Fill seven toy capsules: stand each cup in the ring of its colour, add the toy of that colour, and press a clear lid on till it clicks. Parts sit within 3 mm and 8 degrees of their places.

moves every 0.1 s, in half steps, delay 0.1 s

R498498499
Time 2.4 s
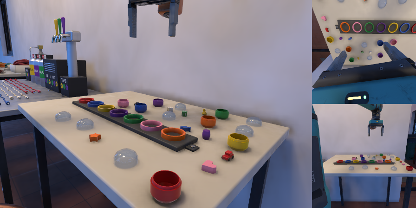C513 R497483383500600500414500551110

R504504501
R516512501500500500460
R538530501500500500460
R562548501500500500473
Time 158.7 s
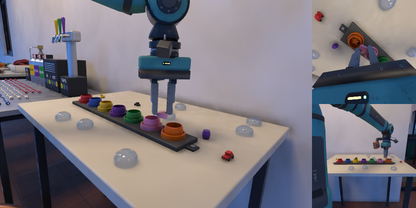C513 R503529363500600500402500482024

R468522548
R481526526
R491522513
R495514504
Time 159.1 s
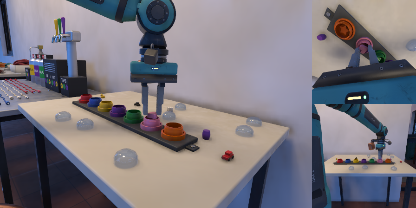C513 R499533370500600500402500482024

hold
hold
R498496499500500500518
R498496499
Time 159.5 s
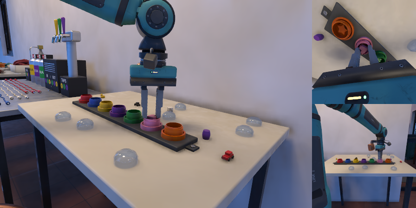C513 R499535370500600500402500482024

hold
hold
hold
hold
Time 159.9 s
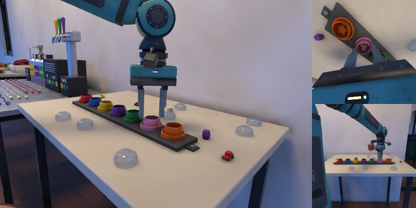C513 R499534370500600500402500482042

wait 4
R504488498500504500500
R513478494500508500500
R541474489500520500500
R570478482500532500500
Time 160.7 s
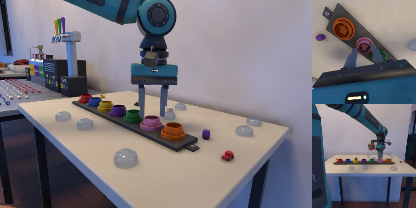C513 R500533370500600500401500483042

R595488477500540500500
R606494475501544498500
R610496472501546498500
R607498473499546497500
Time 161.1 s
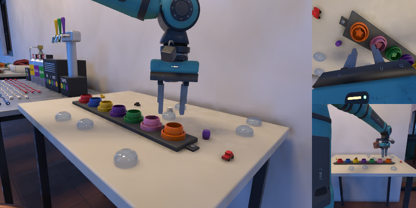C513 R514531367499600500400499504042

R595508477498540499500
R575520481498534499500
R548526486500522500500
R524526492
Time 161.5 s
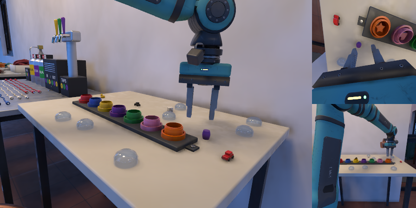C513 R531532363500600500404500528042

R507516497
hold
hold
hold
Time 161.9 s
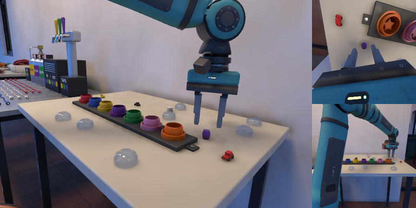C513 R534536362500600500405500533042

R497498501
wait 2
R498506499
R498514499
R498520499
R498518499
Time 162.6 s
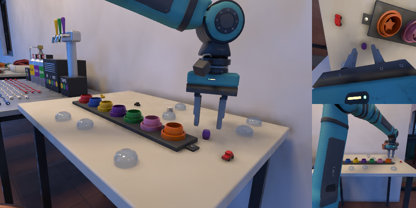C513 R534537362500600500405500532042

hold
R497504501500502500472
R497500501
R497500501
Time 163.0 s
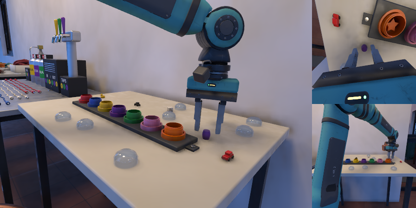C513 R534540362500600500405500533027

R498500499500500500497
R498498499
R497484498
R493468500
R476440511
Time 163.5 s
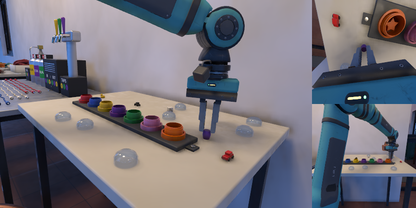C513 R534539362499600500406499533016

R456422523
R427430540
R405450552
R390476561
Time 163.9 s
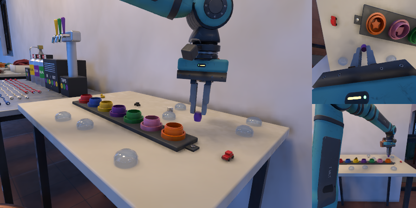C513 R524528367500600500406500533016

R383488564
R380494564
R380496564
R382498565
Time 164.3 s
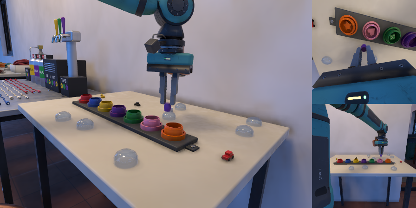C513 R505527378500600500406500533016

R382498565
R382498565
R383498564
R392502558
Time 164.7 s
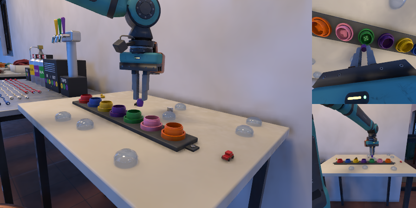C513 R488527388500600500406500533016

R406508550
R435524536
R462538521
R486538507500500500500
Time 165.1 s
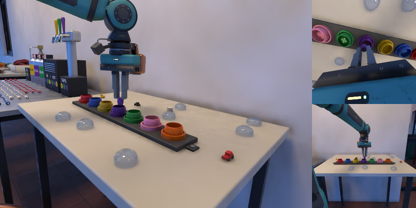C513 R473530396500600500406500533016

R494530501
R498514499
hold
R498500499
